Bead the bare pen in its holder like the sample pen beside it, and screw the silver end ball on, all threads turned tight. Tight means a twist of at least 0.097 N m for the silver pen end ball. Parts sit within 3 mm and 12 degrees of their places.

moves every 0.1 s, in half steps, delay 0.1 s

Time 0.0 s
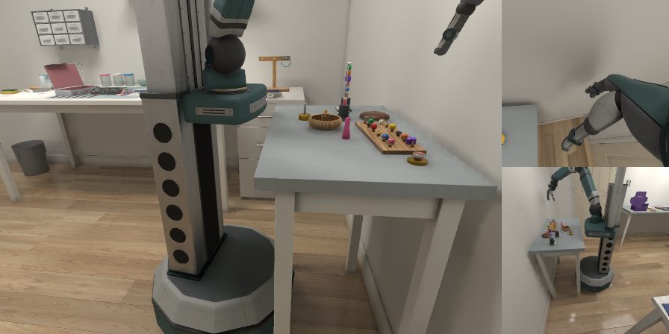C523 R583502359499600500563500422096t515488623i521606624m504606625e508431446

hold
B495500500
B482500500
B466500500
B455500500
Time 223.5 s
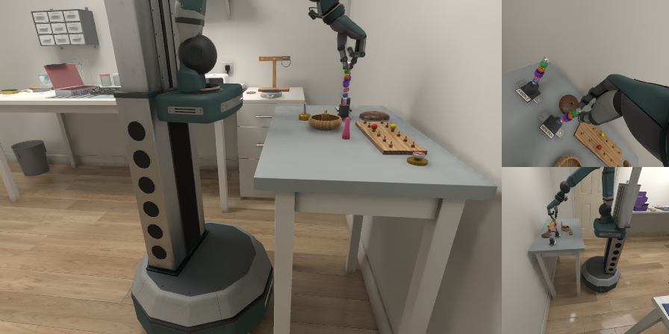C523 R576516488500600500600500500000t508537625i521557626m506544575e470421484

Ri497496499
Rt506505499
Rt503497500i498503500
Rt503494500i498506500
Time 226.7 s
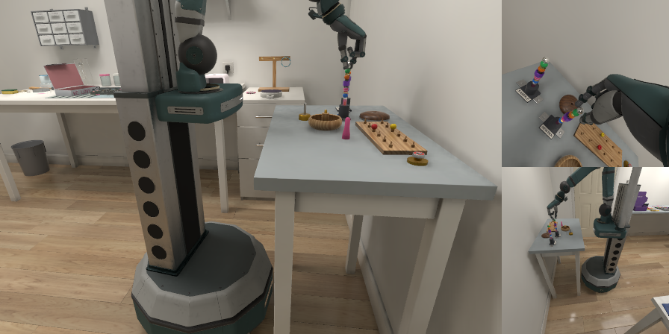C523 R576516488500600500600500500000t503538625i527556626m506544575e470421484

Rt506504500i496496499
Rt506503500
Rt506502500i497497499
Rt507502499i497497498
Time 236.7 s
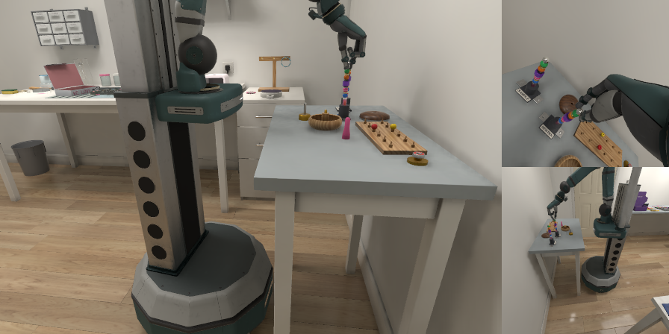C523 R576516488500600500600500500000t506540625i525555626m506544575e470421484

Rt507502499i496497498
Rt508503498i496497498
Rt508503498i495496498
Rt508504498i496496498
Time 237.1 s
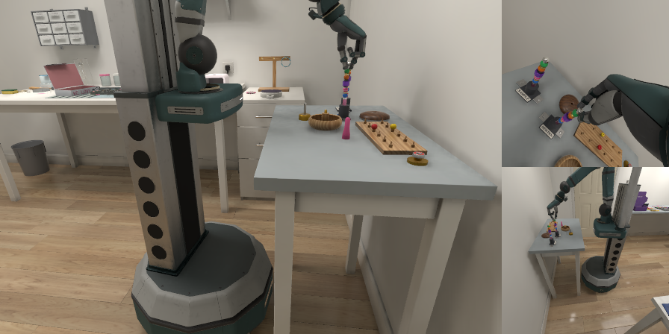C523 R576516488500600500600500500000t509537625i520557626m506544575e470421484

Rt507505499
Ri499496499
Rt503497501i498504501
Rt503493501i499507501
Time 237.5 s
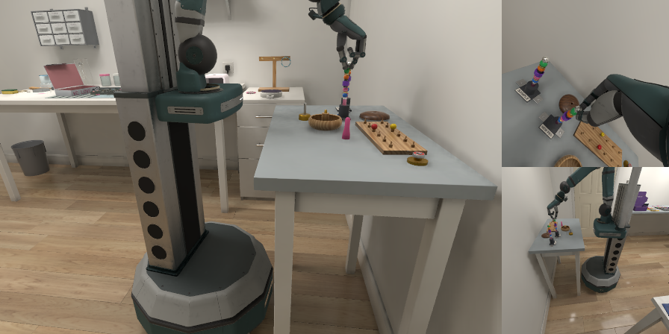C523 R576516488500600500600500500000t513538624i516557626m506544575e470421484

Rt502493500
Rt497496500i503504500
Rt491500500i508500500
Rt488504500i511496500
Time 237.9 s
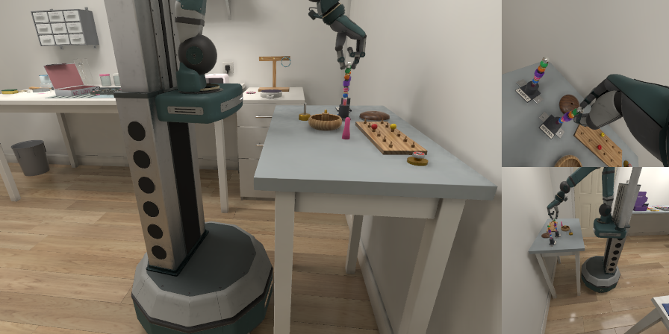C523 R576516488500600500600500500008t513531625i517563626m506544575e470421484

Rt490506500i510494500
Rt496507499i504494499
Rt503508499i498493499
Rt506508499i495492498
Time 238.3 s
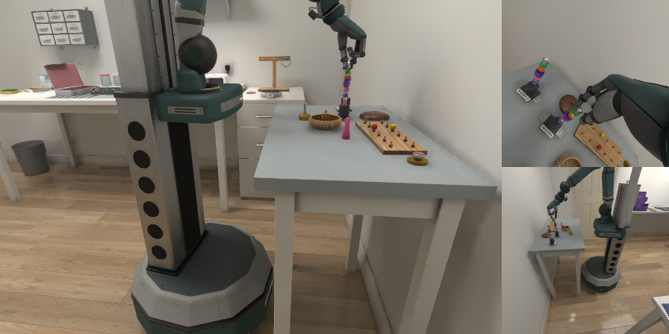C523 R576516488500600500600500500000t503537625i528557626m506544575e470421484

Rt507504500i496495499
hold
Rt506503500i497497499
Rt507503499
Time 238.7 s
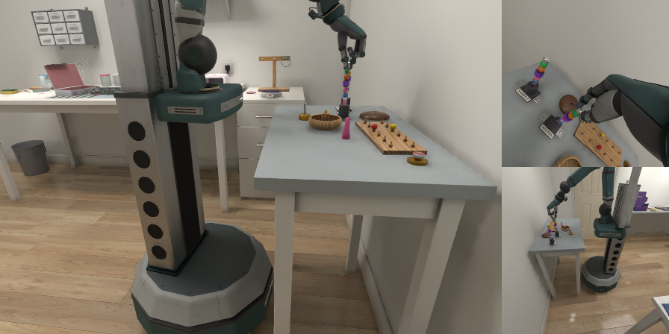C523 R576516488500600500600500500000t506539625i524556626m506544575e470421484

Rt507503499i496497498
Rt508503498i496497498
Rt508504498i495496498
Rt508505498
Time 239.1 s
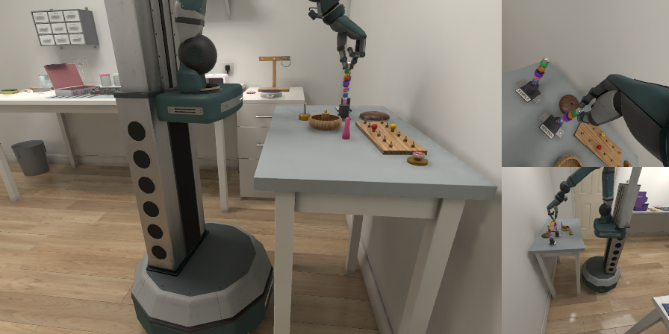C523 R576516488500600500600500500000t510536625i520558626m506544575e470421484

R500500500i498495499
Rt503498500i498502500
Rt503495500i499505500
Rt502493500i499506500
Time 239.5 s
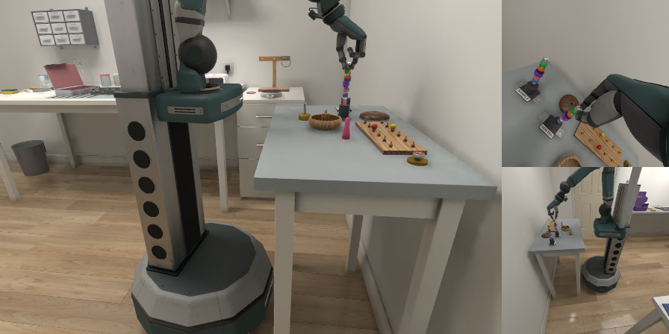C523 R576516488500600500600500500001t514536624i516558626m506544575e470421484

Rt499496500i502505500
Rt493499500i506502500
Rt488503500i510498500
Rt488506500i510494500
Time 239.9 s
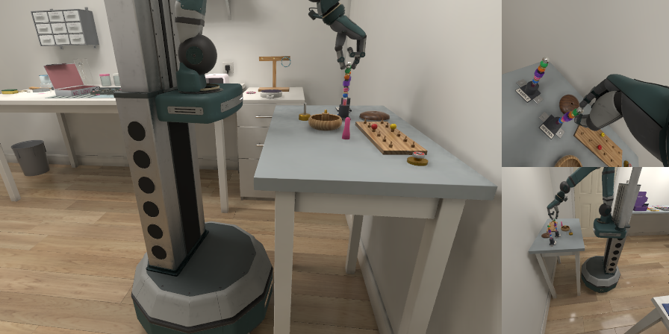C523 R576516488500600500600500500008t511531624i520563626m506544575e470421484

Rt493507500i506493500
Rt501507500i501493499
Rt506508500i497493499
Rt507507500i496493499
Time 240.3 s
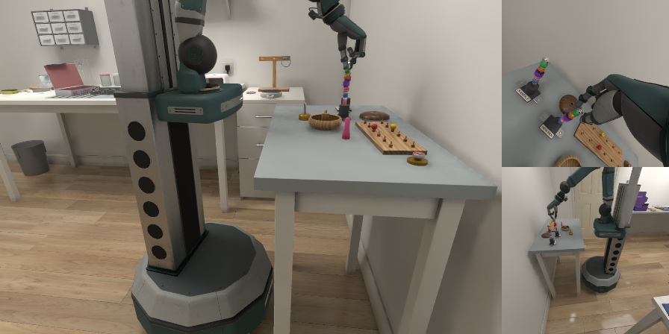C523 R576516488500600500600500500000t504538625i527556626m506544575e470421484

Rt506504500i497496499
Rt506503500i497496499
Rt506502499i496497498
Rt507502499i496497498
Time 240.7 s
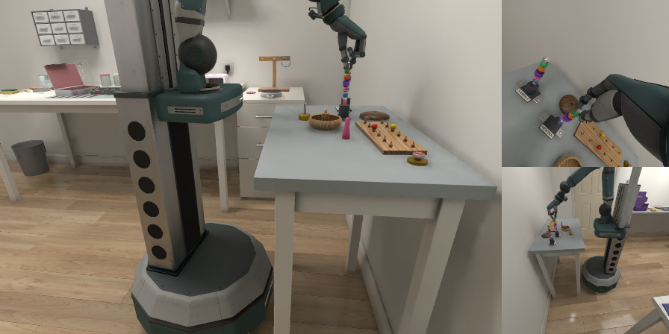C523 R576516488500600500600500500000t507539625i524556626m506544575e470421484

Rt508503498i496497498
Rt508504499i496496499
Rt508504499i496496499
Rt507504499
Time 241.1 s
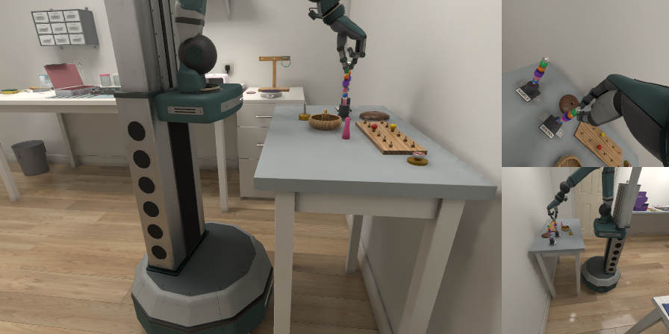C523 R576516488500600500600500500000t511537625i519557626m506544575e470421484

hold
Rt503496500i498504500
Rt502492500i498507500
Ri499507500
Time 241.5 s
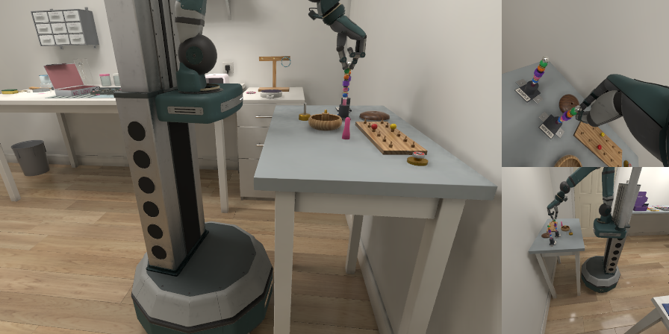C523 R576516488500600500600500500001t514536625i516558626m506544575e470421484

Rt496497500i504504500
Rt490501500i509499500
Rt488505500i512495500
Rt491507500i508494500
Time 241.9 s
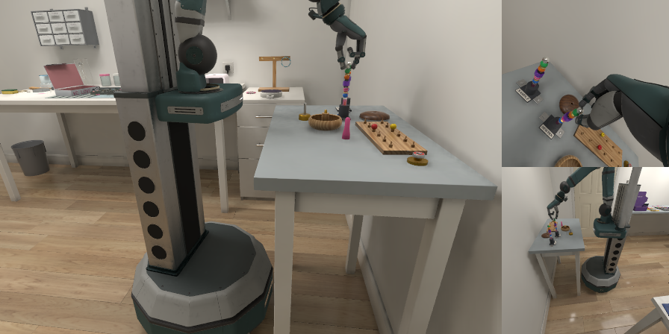C523 R576516488500600500600500500007t508531625i522563626m506544575e470421484

Rt498507500i503494500
Rt503508500i497493499
Rt507508499i496492498
Rt506504500i496495499
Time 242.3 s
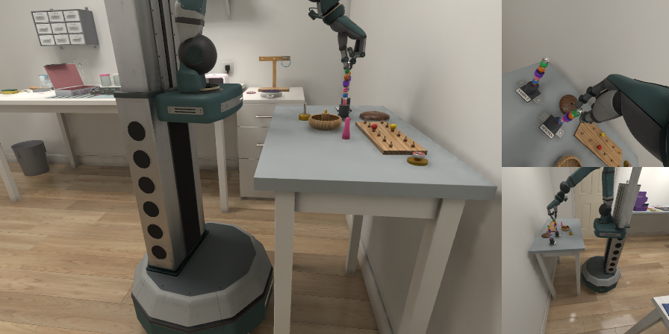C523 R576516488500600500600500500000t504539625i526555626m506544575e470421484

Rt506503500
Ri497497499
Rt507503499i497497498
Rt507503499i496497498
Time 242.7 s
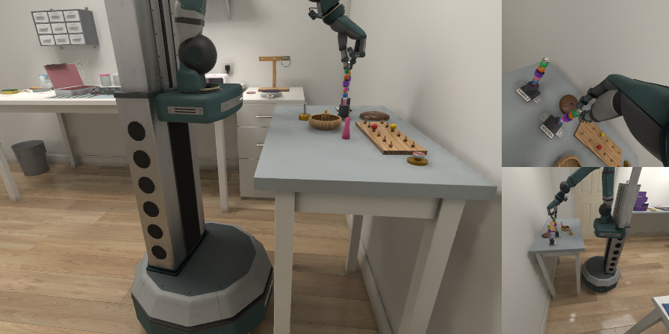C523 R576516488500600500600500500000t506539625i523556626m506544575e470421484

Rt508503498
Rt508504498i497496498
Ri497496498
Rt506505499
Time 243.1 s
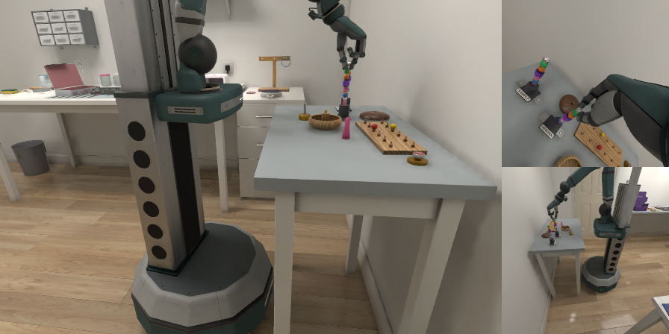C523 R576516488500600500600500500000t511536625i519558626m506544575e470421484

Rt502498500i498502500
Rt501495500i499505500
Rt501494500i500506500
Rt498496500i503504500
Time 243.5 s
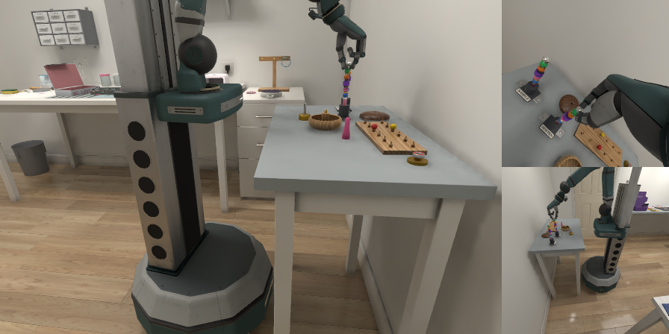C523 R576516488500600500600500500004t513533625i517561626m506544575e470421484

Rt493500500i507500500
Rt490504500i509496500
Rt491506500i509494500
Rt496507500i504494500
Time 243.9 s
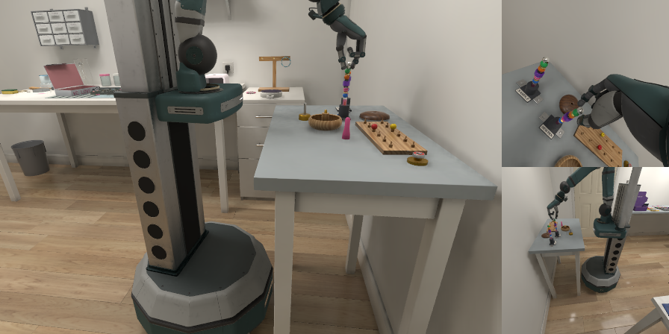C523 R576516488500600500600500500005t505533625i525561626m506544575e470421484

Rt502507500i499493500
Rt506508500i495492499
Rt507505500
Ri497496499
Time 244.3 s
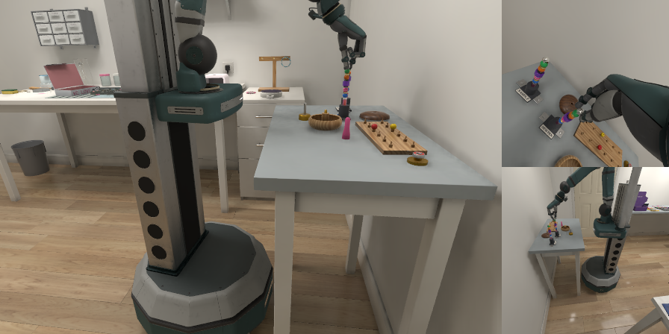C523 R576516488500600500600500500000t505539625i525555626m506544575e470421484

Ri498497499
Rt505503499
hold
Rt505503499i498496498
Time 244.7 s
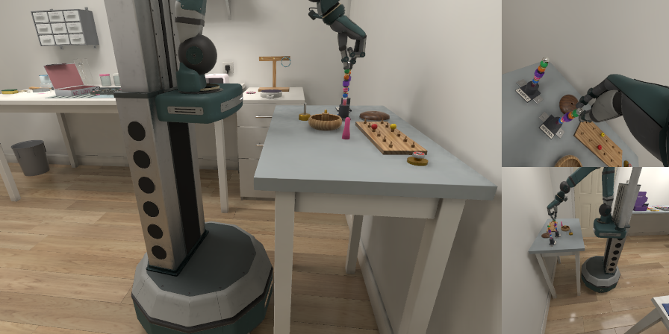C523 R576516488500600500600500500000t506539625i524556627m506544575e470421484

hold
Rt505503499
Ri498497499
Rt501499500i500501500
